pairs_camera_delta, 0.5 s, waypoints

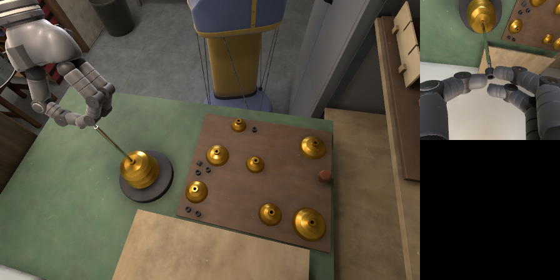R -237 -33 440, 22 80 55, 97 -11 -22, 3, tips 0 -15 159, 15 14 161, -15 6 158. Base. Camera 1624, -10 -47 -88

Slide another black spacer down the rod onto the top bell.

position x=+2 y=+9 z=+18 rotation rx=-0.3 ry=+0.2 rz=-0.1 grip=-3 thumb thumb_x=+0 thumb_y=+4 thumb_z=-2 index index_x=+0 index_y=-7 index_z=-3 middle middle_x=+0 middle_y=+1 middle_z=+0 | base forward=+0 left=+0 turn_left=+0.0
